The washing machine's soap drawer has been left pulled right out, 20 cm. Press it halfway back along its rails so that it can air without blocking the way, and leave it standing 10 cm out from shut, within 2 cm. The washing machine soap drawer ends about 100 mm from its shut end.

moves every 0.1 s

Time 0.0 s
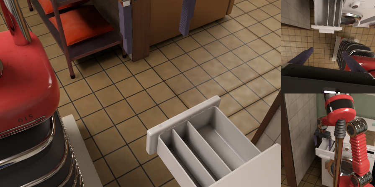C549 R513601373500600500410500455128

R500499500500500500460
R501504500500500500460
R502513499500500500460
R504524497500499500500
R507533496500498500500
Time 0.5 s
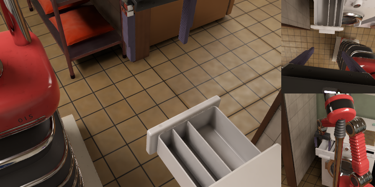C549 R514608372499600500411500455117

R509541494500497500460
R509546493500497499460
R510547492500497499460
R511546492500497499460
R511544490500497499460
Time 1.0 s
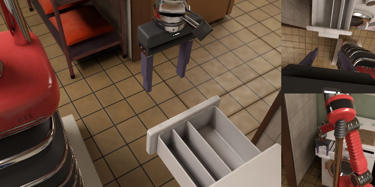C549 R519631369500600501413500450081

R511540489499498499460
R511532489499499500460
R510524489500499500460
R509515489500499499460
R506508491500500499460
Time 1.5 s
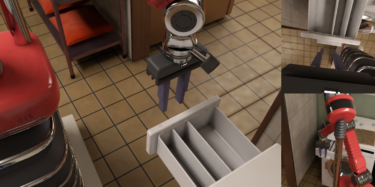C549 R524645363500600500415500448036

R504502494500500500460
R502500497500500500500
hold
hold
hold
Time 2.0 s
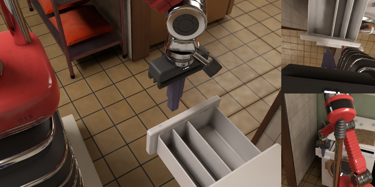C549 R525646362500600500415500448000

hold
hold
R500498500
hold
hold
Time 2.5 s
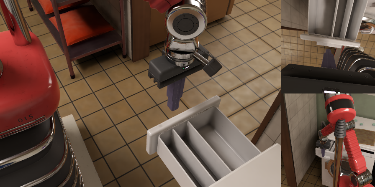C549 R525645362500600500415500448000

hold
R502499496
R505499490
R509499484
R511499481
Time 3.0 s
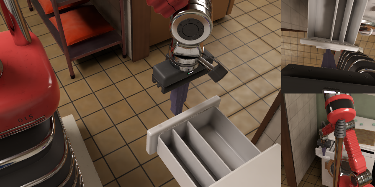C549 R527645358500600500415500448000

R514499478
R514499476
R515498475
R515499475
R514499477
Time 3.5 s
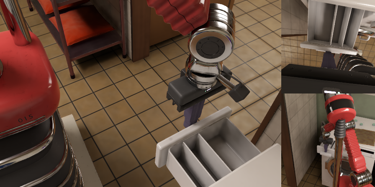C549 R534645345500600501414500448000

R513499480
R510499484
R508499487
R505499491
R503499495
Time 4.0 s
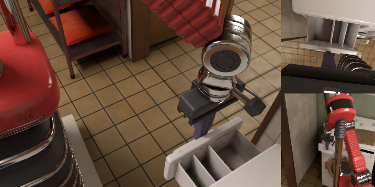C549 R539645338500600500415500448000

R501498498
hold
hold
R500499500
R500499501500500500540
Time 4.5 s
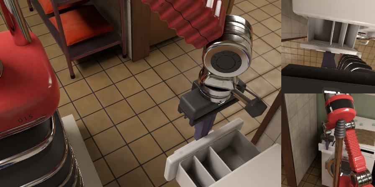C549 R539645338500600500415500448000

R497497506500500500540
R492494513500500500540
R488489520499500500540
R486483525499500500540
R484476527500500500540
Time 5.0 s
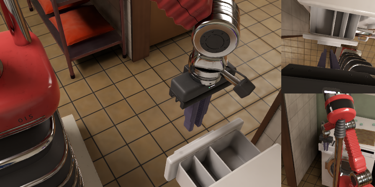C549 R534641347500600499415500448018

R483469527501500500540
R484464524501500500540
R487462522500500500540
R489464517500500501540
R492469514500500501540
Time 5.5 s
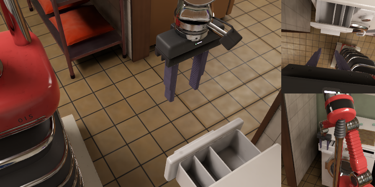C549 R527623357500600500415500448063

R495477509501500501540
R496484506501500500540
R498491503500500500540
R499496501500500500540
R500499500500500500533
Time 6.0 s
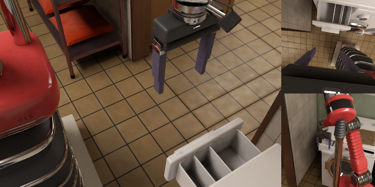C549 R526618360500600500414500448108

hold
hold
hold
hold
hold
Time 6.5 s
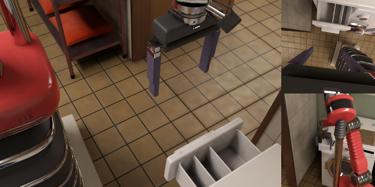C549 R526618360500600500414500448128

hold
hold
hold
hold
hold
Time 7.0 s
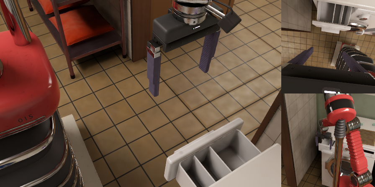C549 R526618360500600500414500448128

hold
hold
hold
hold
hold
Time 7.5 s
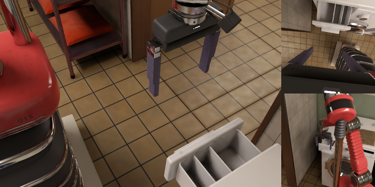C549 R526618360500600500414500448128

done
